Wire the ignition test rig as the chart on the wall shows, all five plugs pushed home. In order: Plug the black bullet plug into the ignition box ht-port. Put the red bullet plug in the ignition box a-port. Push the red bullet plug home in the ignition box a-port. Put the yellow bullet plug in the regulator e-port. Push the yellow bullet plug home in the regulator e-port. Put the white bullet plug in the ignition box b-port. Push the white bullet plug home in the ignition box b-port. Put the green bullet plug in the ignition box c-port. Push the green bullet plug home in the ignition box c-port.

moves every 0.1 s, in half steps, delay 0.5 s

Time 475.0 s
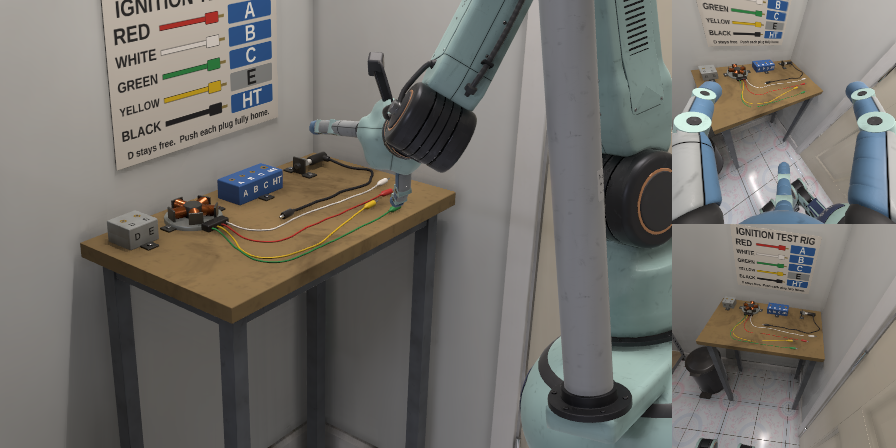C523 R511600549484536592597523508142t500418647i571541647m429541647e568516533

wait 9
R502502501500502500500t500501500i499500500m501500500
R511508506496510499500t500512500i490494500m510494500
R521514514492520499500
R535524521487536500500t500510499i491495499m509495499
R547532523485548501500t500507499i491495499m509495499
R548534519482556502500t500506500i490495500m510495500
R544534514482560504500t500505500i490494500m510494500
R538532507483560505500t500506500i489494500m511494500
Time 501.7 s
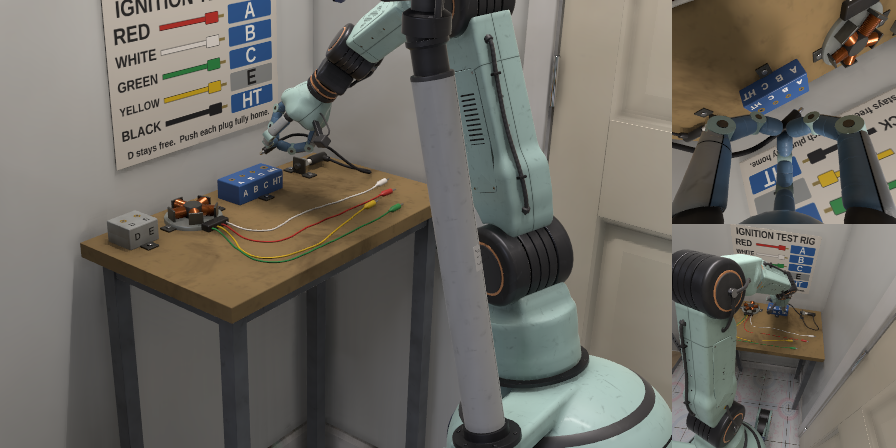C523 R470643674445577534418443495006t500489633i510506630m491506633e542559584

R498496510516500474500
R498496512517502466500
R496496516517502459500
R494498517514500456500i499499500
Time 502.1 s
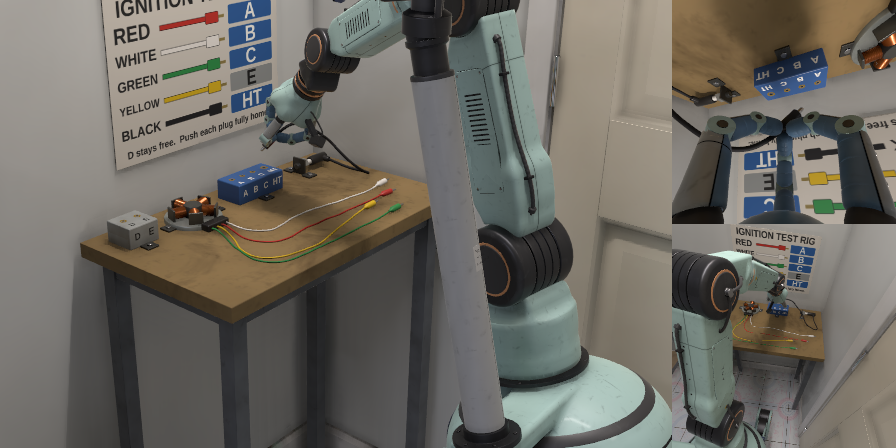C523 R469640677460576551409463484006t500489633i510506630m491506633e542558582

R494498517510500455500t500505497i498499499m506495496
R492504521508502454500i497498499m507495495
R489512524506502455500t500506496i497498498m508495494
R484526532502500467500t500507495i496497498m509494493
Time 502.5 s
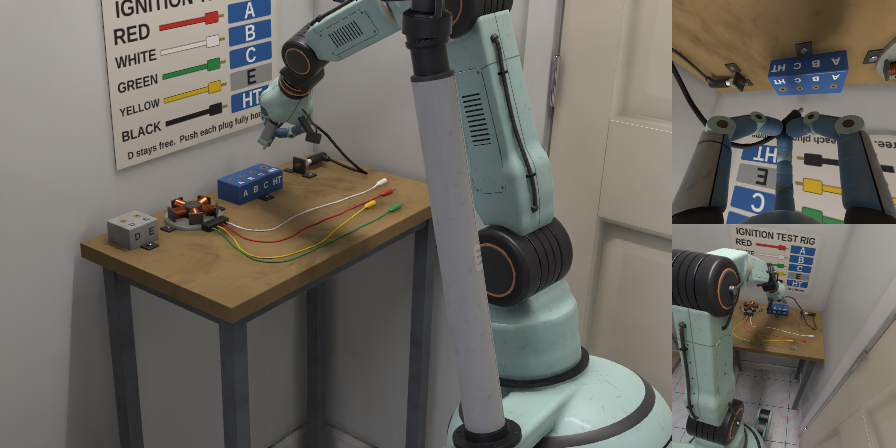C523 R469640679474577558403482481006t500489633i510506630m491506633e540559584

R482534538501500481500t500506496i497498499m508494494
R484532532501500492500t500505497i500500501m506494495
R488524521
R494512511
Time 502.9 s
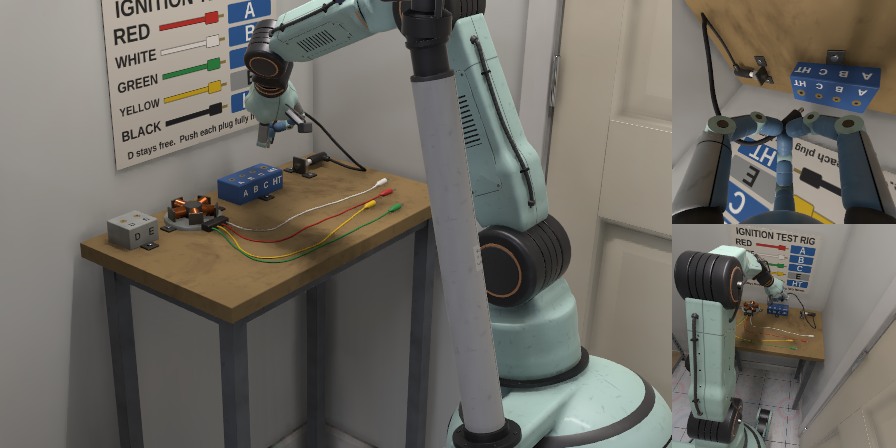C523 R468640684504576565404521481005t500489633i509506630m491506633e528566592

R499502502502500501500i500500501m507494495
hold
R500500500
hold
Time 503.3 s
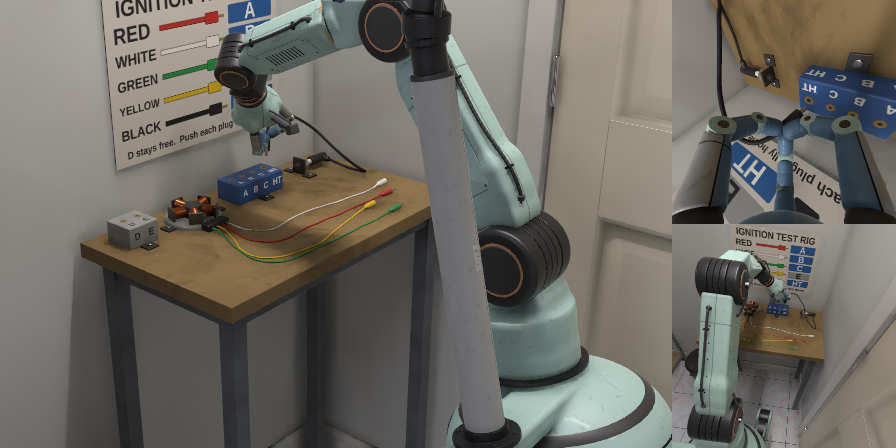C523 R465647691514575565408534481003t500490633i507504628m492507633e520572599

hold
hold
R501508503
R501518504
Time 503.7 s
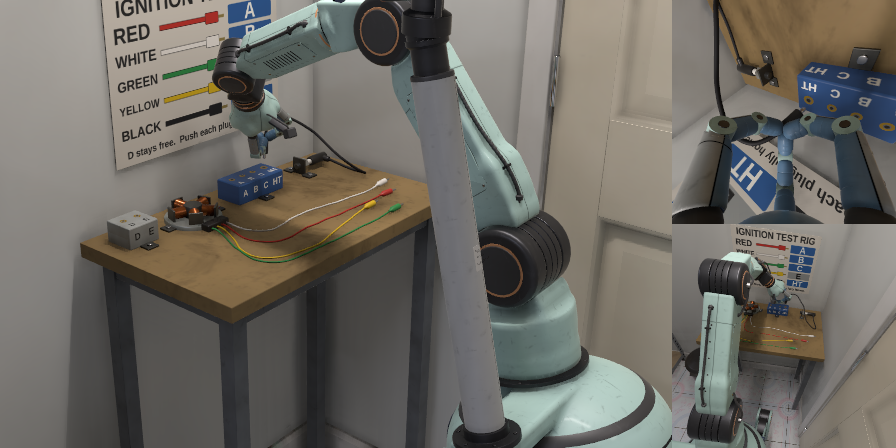C523 R465647692514574566408533481003t500490633i507504629m492507633e520573599

R500520506
R498518506
R498514506
R497510508
R497506508
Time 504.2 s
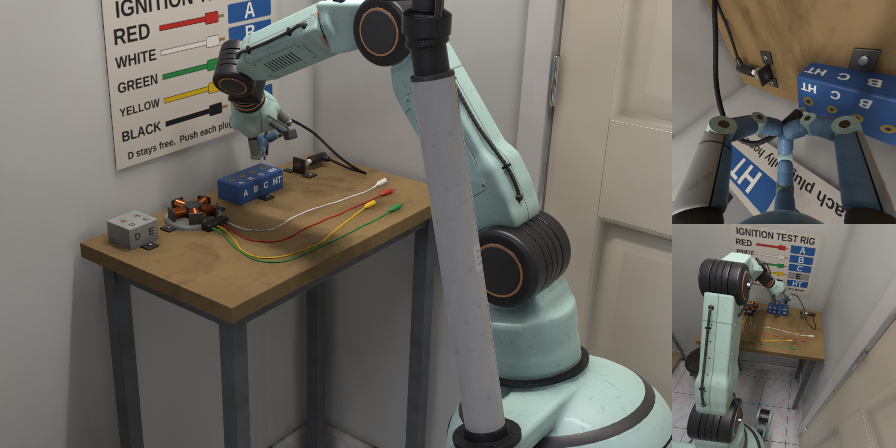C523 R465649692514574566408533481003t500490633i507504629m492506633e519573599

R498506506
R499506502
R500504500498500499500
R499504496489500500500t500507496i498499500m508493494
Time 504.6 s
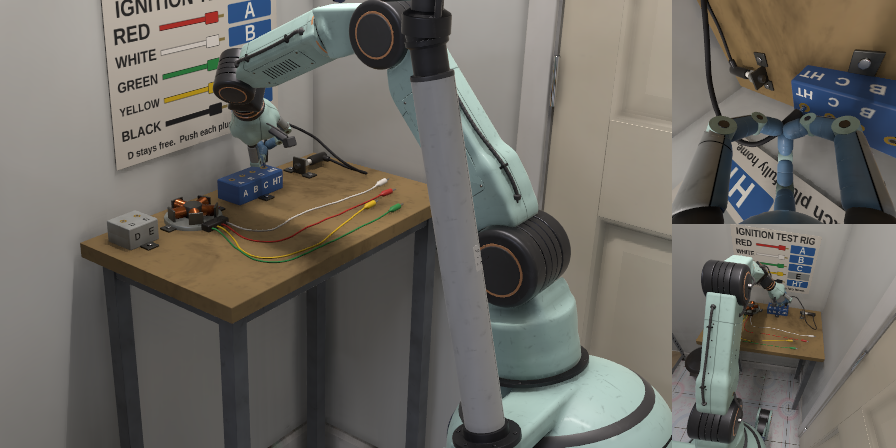C523 R464653694514574566408533481003t500490633i507504629m492506633e518575601

R499504491480500503500t500507495i498499499m509493493
R498504487475500506500t500508495i497498498m510493492
R498504487475500506500
R499506491480500503500
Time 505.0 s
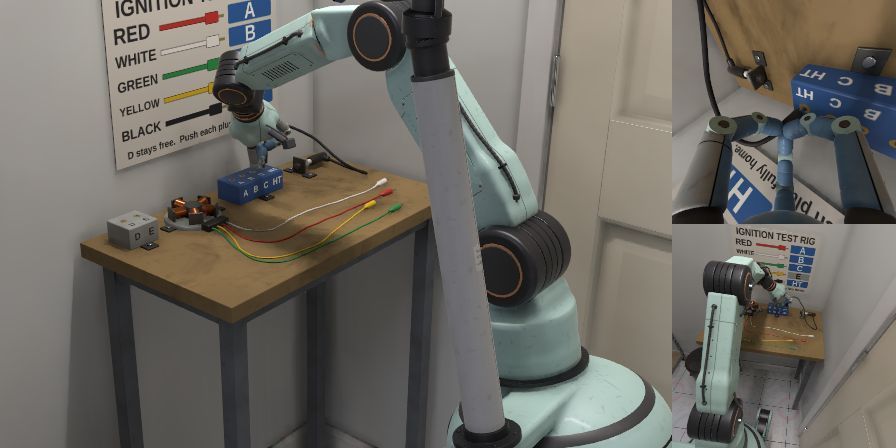C523 R464653694514575565408533481003t500490633i507504629m492506634e517575601

R499508496484500503500
hold
R501508498
hold
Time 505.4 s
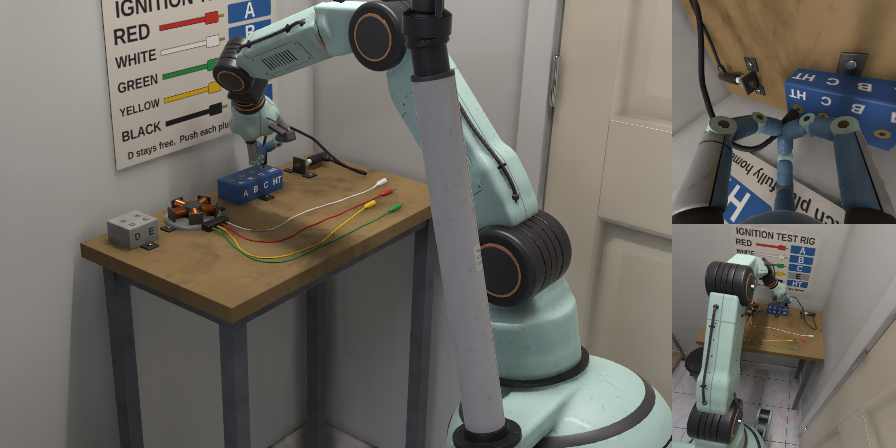C523 R464653692511584552407527477002t500490633i506503629m492506634e518576603

hold
hold
R501512498
R501514498
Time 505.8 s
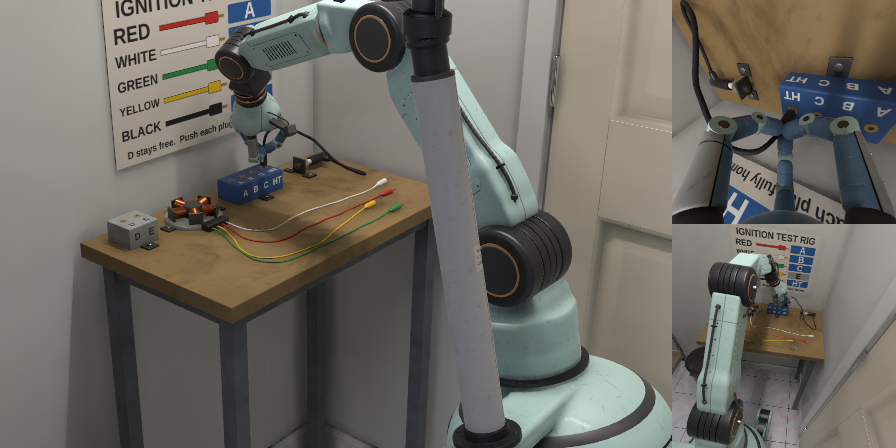C523 R464653691510588547406524475002t500490633i506503629m491507634e518576604

R499516497
R498520499
R500522500496500499500
R500524500
R501520498
R501522498
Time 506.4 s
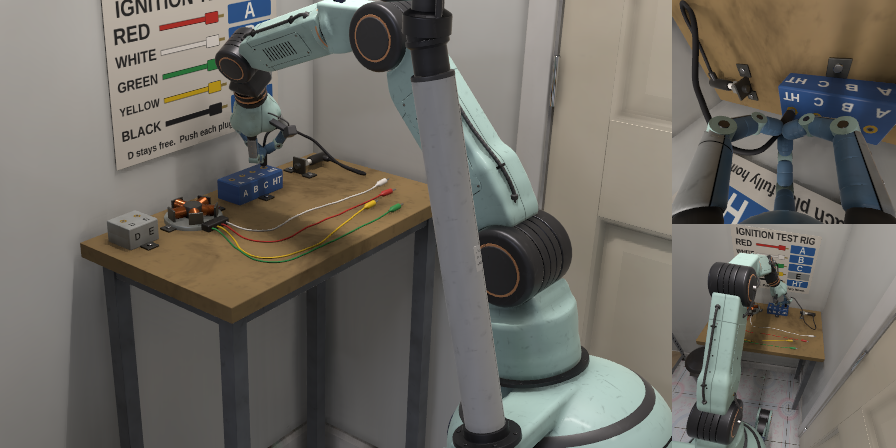C523 R464654691510588547406524475002t500490633i506503629m491507633e518576604

hold
hold
hold
hold
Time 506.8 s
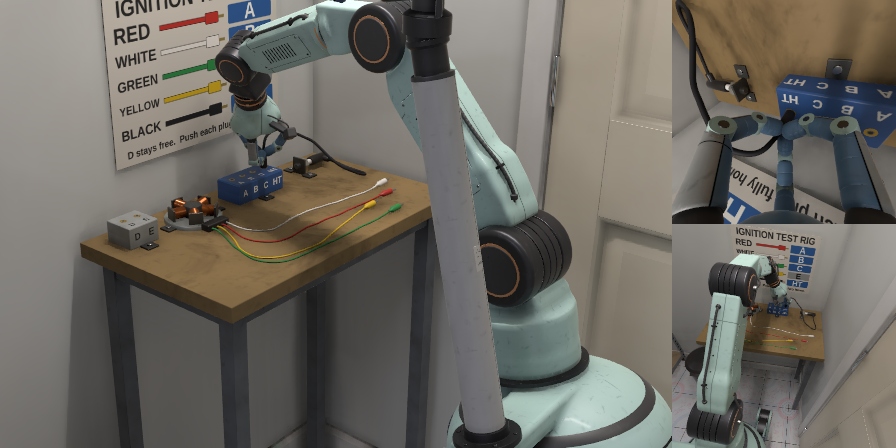C523 R464655691510588547406524475002t500490633i506503629m491507633e518577604

hold
R500512500498500499500t500506496i500500499m509493494
R502504501t500499498i505503502m502497497
R502502501500500500500t500492499i510506503m494502499
R501500498t500489500i512507504m491504500
R501496498t500490501m490505501
R500492500t500495501m494503501
R500482500
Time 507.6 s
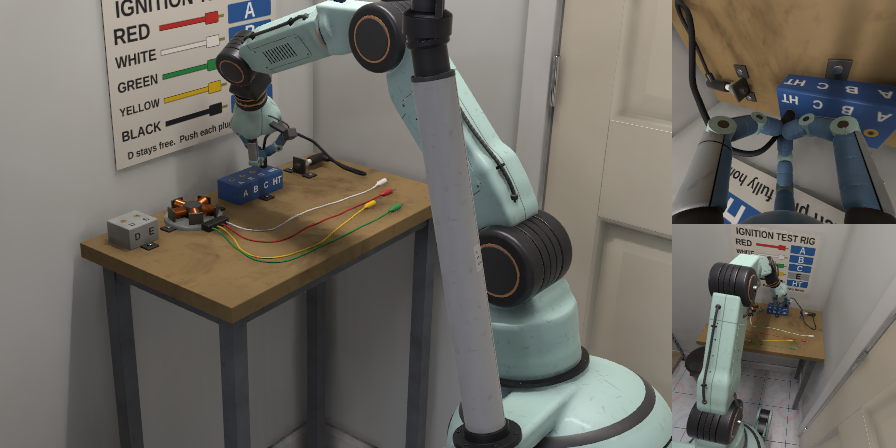C523 R464655691510588547406524475003t500490633i507504629m491506633e518576604

R499470496
R497458484
R498448471501500496500
R511440459510498489500
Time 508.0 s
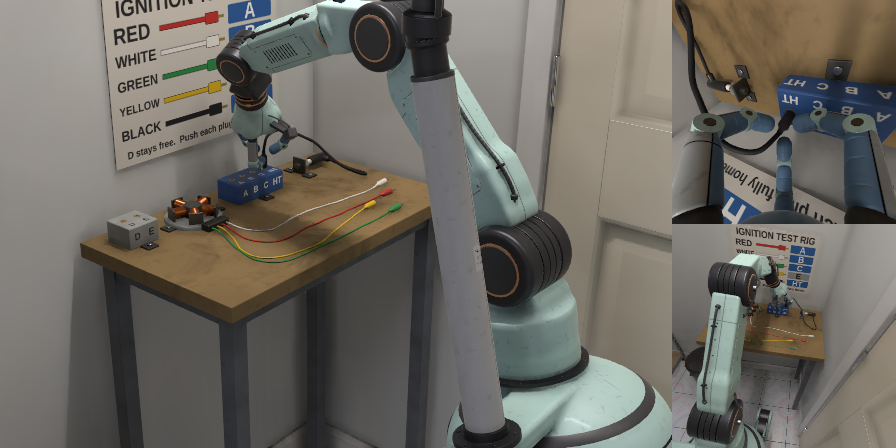C523 R464654691509588547406524475026t500479633i518510632m482511633e518576604

R534438453522494480500
R566454460525490471500
R591472472523486461500
R605490481509486458500
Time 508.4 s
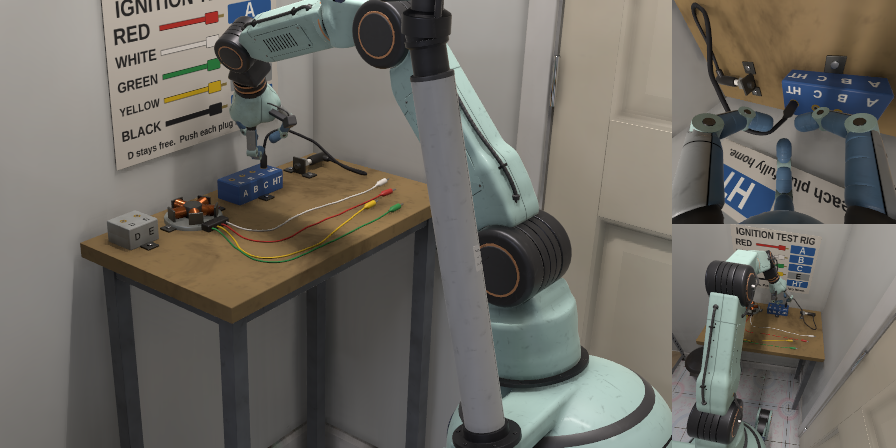C523 R464645688510587547406525475027t500478633i518511632m481511633e520573601

R608504484494490459500
R609518487481490459500
R609532487473490464500
R606548490464488476500
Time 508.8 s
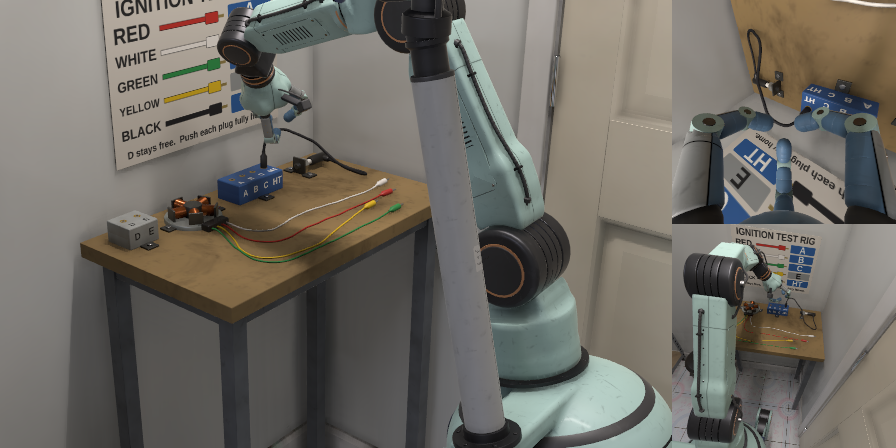C523 R475635680521576561414544474027t500478633i519511632m481511633e527566592

R594558494458488487500
R571566498466492494500
R541568504479496499500
R521556506
